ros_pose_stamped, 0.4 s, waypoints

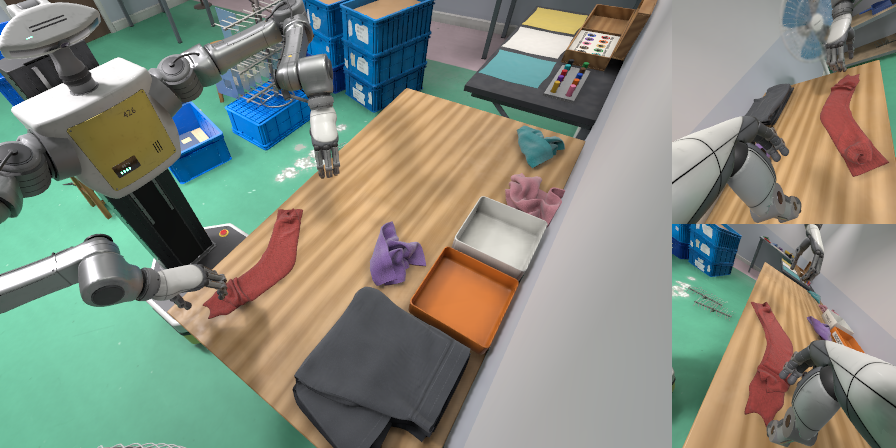R 555 -170 875, 0 0 -100, 38 93 0, 61, tips 13 14 134, 25 90 135, 6 91 135, -11 90 131. L 590 278 973, 0 0 -100, -71 70 0, 59, tips 12 -13 134, 25 -88 135, 6 -89 135, -12 -89 131. Base. Camera 1083 -253 1601, -42 47 -78, 80 60 -7
right_pose: {position: {x: 0.5550, y: -0.1703, z: 0.8749}, orientation: {x: -0.193, y: -0.981, z: -0.002, w: 0.001}}
right_gripper: {position: 0.0610}
right_thumb: {thumb_x: 0.0125, thumb_y: 0.0136, thumb_z: 0.1339}
right_index: {index_x: 0.0246, index_y: 0.0904, index_z: 0.1354}
right_middle: {middle_x: 0.0064, middle_y: 0.0911, middle_z: 0.1354}
right_ring: {ring_x: -0.0115, ring_y: 0.0900, ring_z: 0.1309}
left_pose: {position: {x: 0.5896, y: 0.2777, z: 0.9726}, orientation: {x: -0.385, y: 0.923, z: 0.002, w: 0.000}}
left_gripper: {position: 0.0591}
left_thumb: {thumb_x: 0.0125, thumb_y: -0.0133, thumb_z: 0.1338}
left_index: {index_x: 0.0250, index_y: -0.0884, index_z: 0.1350}
left_middle: {middle_x: 0.0064, middle_y: -0.0888, middle_z: 0.1353}
left_ring: {ring_x: -0.0118, ring_y: -0.0895, ring_z: 0.1314}
base: {forward: 0.0000, left: 0.0000, turn_left: 0.000}

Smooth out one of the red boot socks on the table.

right_pose: {position: {x: 0.5543, y: -0.1586, z: 0.8569}, orientation: {x: -0.186, y: -0.982, z: -0.010, w: -0.002}}
right_gripper: {position: 0.0522}
right_thumb: {thumb_x: 0.0127, thumb_y: 0.0166, thumb_z: 0.1339}
right_index: {index_x: 0.0246, index_y: 0.0871, index_z: 0.1354}
right_middle: {middle_x: 0.0063, middle_y: 0.0873, middle_z: 0.1354}
right_ring: {ring_x: -0.0115, ring_y: 0.0859, ring_z: 0.1309}
left_pose: {position: {x: 0.5897, y: 0.2776, z: 0.9725}, orientation: {x: -0.385, y: 0.923, z: 0.002, w: 0.000}}
left_gripper: {position: 0.0592}
left_thumb: {thumb_x: 0.0119, thumb_y: -0.0131, thumb_z: 0.1338}
left_index: {index_x: 0.0249, index_y: -0.0887, index_z: 0.1350}
left_middle: {middle_x: 0.0064, middle_y: -0.0890, middle_z: 0.1353}
left_ring: {ring_x: -0.0117, ring_y: -0.0897, ring_z: 0.1314}
base: {forward: 0.0002, left: 0.0000, turn_left: 0.000}
